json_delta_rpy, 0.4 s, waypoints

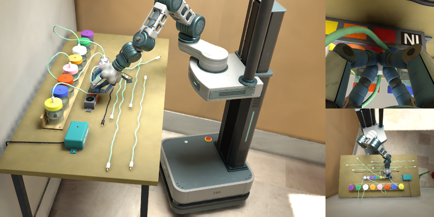R 648 36 68, 63 -13 -77, 64 66 40, 13, tips 0 -13 155, 10 0 153, 0 19 157, -17 0 156. Base. Camera 729 1456 1049, -22 -76 -61, -97 23 6

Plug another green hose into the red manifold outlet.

{"arm": {"position": {"x": 0.0, "y": -0.1, "z": -6.1}, "rotation": {"roll": 0.0, "pitch": 0.3, "yaw": 0.1}, "grip": 0.00, "thumb": {"thumb_x": 0.0, "thumb_y": 7.0, "thumb_z": -4.0}, "index": {"index_x": -10.0, "index_y": 0.0, "index_z": -6.0}, "middle": {"middle_x": 0.0, "middle_y": -20.0, "middle_z": -10.0}, "ring": {"ring_x": 18.0, "ring_y": 0.0, "ring_z": -9.0}}}
